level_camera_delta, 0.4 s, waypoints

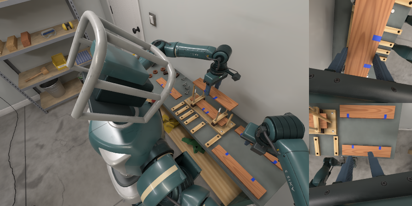R 303 533 211, 17 97 19, 74 0 -67, 34. L 240 559 528, 0 100 0, -84 0 -54, 57. Base. Camera 750, -8 76 64, 99 11 0

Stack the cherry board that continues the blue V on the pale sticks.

R500500500 L500566500499500500491
